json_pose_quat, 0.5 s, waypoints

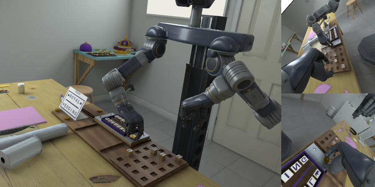R 467 100 53, 0 0 -100, -24 97 0, 19, tips 15 31 124, 24 65 125, 6 65 125, -10 42 56, -22 42 51. L 416 331 184, 0 0 -100, -31 95 0, 13, tips 15 -27 124, 15 -67 126, 7 -44 74, -10 -40 66, -21 -39 59. Base. Camera 1062 742 530, -66 -69 -32, -74 66 10
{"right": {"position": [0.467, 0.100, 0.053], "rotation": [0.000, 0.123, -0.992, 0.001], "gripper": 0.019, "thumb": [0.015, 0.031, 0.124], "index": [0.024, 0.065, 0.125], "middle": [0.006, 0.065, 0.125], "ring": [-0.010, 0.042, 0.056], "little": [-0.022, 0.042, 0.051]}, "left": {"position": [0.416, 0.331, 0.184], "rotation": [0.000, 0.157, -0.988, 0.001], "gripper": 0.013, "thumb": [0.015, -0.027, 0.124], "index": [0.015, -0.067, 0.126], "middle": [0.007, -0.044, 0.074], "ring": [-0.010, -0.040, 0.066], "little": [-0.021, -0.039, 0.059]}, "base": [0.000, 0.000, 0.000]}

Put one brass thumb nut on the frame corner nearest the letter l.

{"right": {"position": [0.466, 0.098, 0.053], "rotation": [0.002, -0.269, -0.963, 0.002], "gripper": 0.004, "thumb": [0.014, 0.039, 0.122], "index": [0.024, 0.062, 0.125], "middle": [0.006, 0.060, 0.124], "little": [-0.021, 0.042, 0.051]}, "left": {"index": [0.015, -0.066, 0.126], "ring": [-0.010, -0.041, 0.065]}, "base": [0.000, 0.000, 0.001]}
